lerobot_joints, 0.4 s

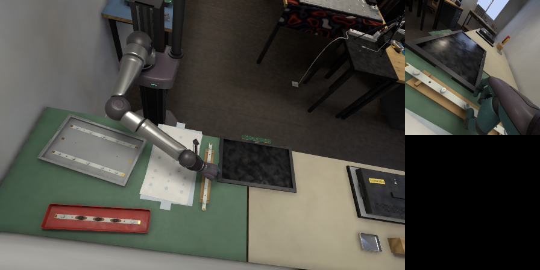R joints -2 96 76 68 -66 38 -37, 500 463 890, -1 8 -100, -5 100 8, 16, tips 17 25 106, 17 69 108, 6 44 74, -10 40 66, -21 39 60. Torso joints 800. Base. Camera 852 313 1922, -48 7 -87, -16 97 16
{"j1.pos": -2.2, "j2.pos": 96.0, "j3.pos": 76.1, "j4.pos": 67.6, "j5.pos": -65.8, "j6.pos": 37.8, "j7.pos": -36.6, "grip.pos": 17, "thumb_x.pos": 17.4, "thumb_y.pos": 25.2, "thumb_z.pos": 105.9, "index_x.pos": 17.0, "index_y.pos": 69.0, "index_z.pos": 107.8, "middle_x.pos": 6.3, "middle_y.pos": 43.5, "middle_z.pos": 74.2, "ring_x.pos": -9.8, "ring_y.pos": 40.5, "ring_z.pos": 65.7, "little_x.pos": -21.4, "little_y.pos": 38.6, "little_z.pos": 59.7, "t1.pos": 800.1, "forward.pos": 0.0, "left.pos": 0.0, "turn_left.pos": 0.0}

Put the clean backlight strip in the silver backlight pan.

{"j1.pos": -6.2, "j2.pos": 96.8, "j3.pos": 74.0, "j4.pos": 63.1, "j5.pos": -67.6, "j6.pos": 39.9, "j7.pos": -35.1, "grip.pos": 17, "thumb_x.pos": 17.4, "thumb_y.pos": 25.1, "thumb_z.pos": 106.0, "index_x.pos": 16.8, "index_y.pos": 68.9, "index_z.pos": 107.9, "middle_x.pos": 6.3, "middle_y.pos": 43.7, "middle_z.pos": 73.6, "ring_x.pos": -9.8, "ring_y.pos": 40.5, "ring_z.pos": 65.8, "little_x.pos": -21.2, "little_y.pos": 38.6, "little_z.pos": 59.8, "t1.pos": 798.7, "forward.pos": 0.0, "left.pos": 0.1, "turn_left.pos": 0.0}
